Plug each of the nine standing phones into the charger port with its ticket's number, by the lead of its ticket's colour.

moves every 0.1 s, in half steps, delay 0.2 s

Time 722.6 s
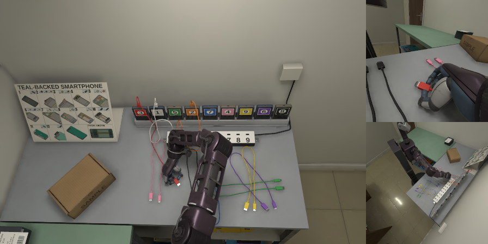C558 R466810363531584456418500443006t515526591i515553592m506537562r492534556l482533550e509733364

R499466498t500502498i501498498m500500499r500500498l501500499
R499464498t501505497i501496497m500500497l501500498
R499476496t501503499i501498499r500500497
R499488498i500497500m500500497l500500498
Rm500500497r500500498l500500498
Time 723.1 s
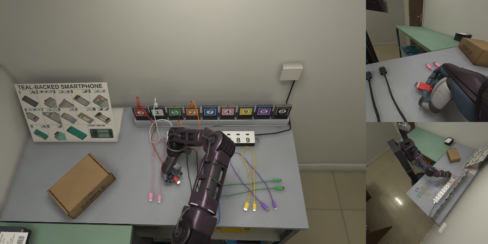C558 R466804363531584456418500443005t515526589i515551591m506537560r492534554l482533549e511730364

Rt500503500i500497499r500500498l500500498
Ri500496498m500500497r500500498
R500496500502502499500
R501488502508504500500
R507478508521508500500r500501499l500501499e535478485
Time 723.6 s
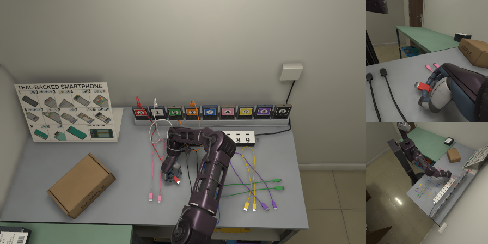C558 R466803363531584456418500443005t515526590i515551592m506537556r492534551l482533546e511729363

R513470515534512500500e549464477
R519468519544516501500e557450468
R522470523551518503500
R523470526556520506500
R523470528557520508500
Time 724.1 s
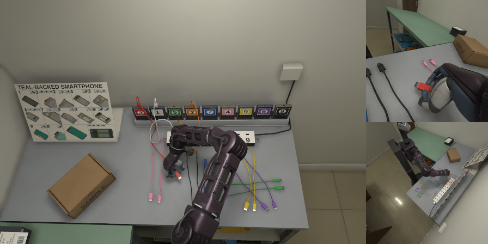C558 R469798367528593475413513452005t515526591i515551592m506537555r492535550l482534545e520722359

R523468528558518512500
R523470528558516512500
R524470530557516514500
R525470532557514516500e512432450
R521472529551512518500e483424464
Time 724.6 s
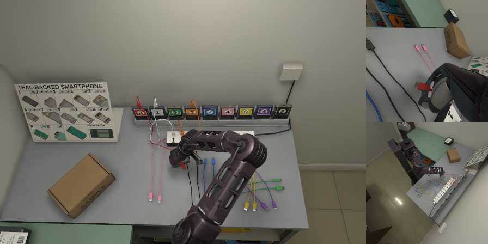C558 R475791376520596518406524476005t515526591i515551592m506537555r492535550l482534545e531706347

R514478519540508515500
R508482512529504514500e393410506
R504486511524502511500e390434515
R507486517529504512500e426466512
R517482528539506519500e476496510
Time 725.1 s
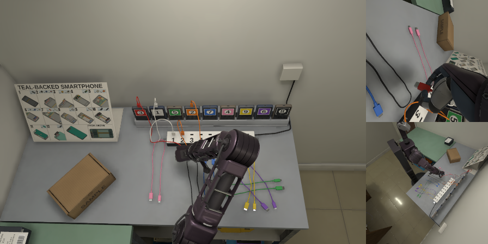C558 R479785383511586549402518491005t515526591i515551592m506537555r492535550l482534545e522686340

R525480547547506525500
R520494580548504527500
R513514609543502524500t501505498i501496498r500501499
R505528618536502520500t501506498i501495498m500501499r500501498l500501499e517590555
R501528604526502515500t501506497m500501498
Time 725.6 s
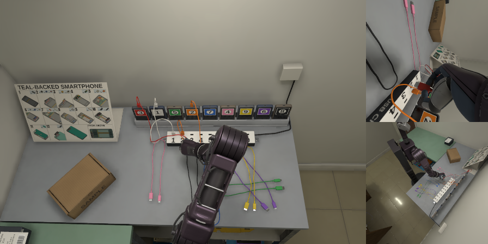C558 R483782396500566575400502498005t515526591i515551592m506537555r492535550l482534545e516685344

R499522578t501507497i501494497r499501498l500501498
R497512551506500505500i501493497
R497506524502500501500t500508497i501492496m500500499
Rt500505498i501494497
Rt500503499i501496499
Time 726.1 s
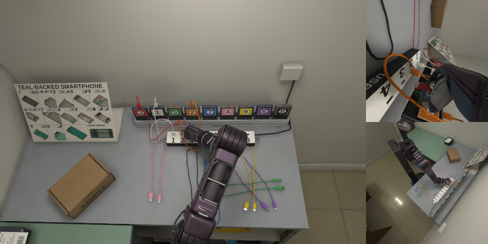C558 R484787417495554584400493498005t515526590i515551592m506538553r491536547l482535543e518702354

Ri501496498m500500501r500499501l501499501
Rm500500502
R499504498502500499500
R499512498503502497500
R498520499505504496500
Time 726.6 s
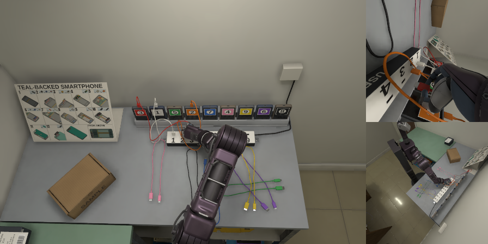C558 R484787417495554584400493498006t515526590i515551592m506538554r491535548l482534544e518703354

R498526499505506496500
R498528499506504498500
R499522498
R499514498
hold
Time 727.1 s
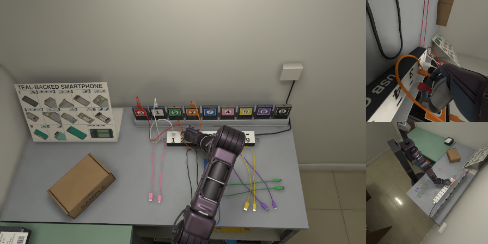C558 R484792417498550586400495501006t515526591i515551592m506538555r491535548l482534544e517707356

R498500499
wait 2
R498502499498502501500
R498504499499502502500
R498506499499502502500
R499506498
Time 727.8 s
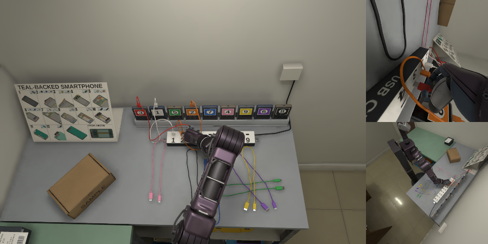C558 R484794417499550586400495501006t515526591i515551592m506538555r491535548l482534544e517709357

hold
Rt501505498i501495498r500500501
Ri501494498r500501500
Rt501506497i501493497m500500499r500501499
Rt501507498l500501499
